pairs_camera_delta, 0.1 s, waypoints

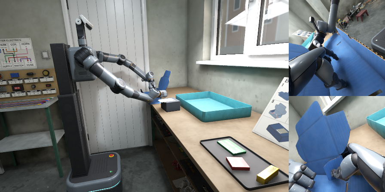R 165 -19 1528, -9 16 98, 99 -9 10, 26, tips 17 24 123, 25 66 124, 6 66 124, -13 40 67. L 80 -13 1628, 12 97 23, -13 -21 97, 49, tips 17 -2 123, 28 -91 125, 6 -44 75, -13 -40 67. Base. Camera 1192, -6 -97 -23

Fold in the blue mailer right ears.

R: position x=-4 y=+4 z=+2 rotation rx=-0.3 ry=+0.7 rz=+0.0 grip=-26 thumb thumb_x=+0 thumb_y=+12 thumb_z=-2 index index_x=+0 index_y=-5 index_z=-1 middle middle_x=+0 middle_y=-3 middle_z=+0 ring ring_x=+0 ring_y=+0 ring_z=-2 | L: position x=+1 y=+16 z=+2 rotation rx=-0.5 ry=+0.4 rz=+0.6 grip=-15 thumb thumb_x=-1 thumb_y=-6 thumb_z=+0 index index_x=+0 index_y=+1 index_z=+0 middle middle_x=+0 middle_y=+0 middle_z=-1 ring ring_x=+0 ring_y=+0 ring_z=-1
